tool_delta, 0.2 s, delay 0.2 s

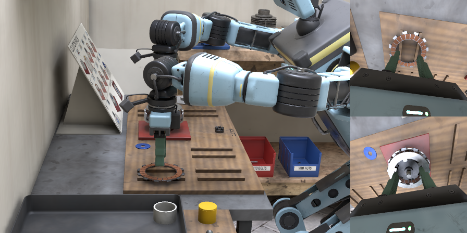R -19 492 1630, 1 100 0, -6 0 100, 53. L -21 530 1311, 0 100 0, 5 0 100, 45. Base. Camera 1374, 1 31 95, 100 -3 0

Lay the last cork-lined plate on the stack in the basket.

R500500500500500500505 L500500504500500500500 B500500500
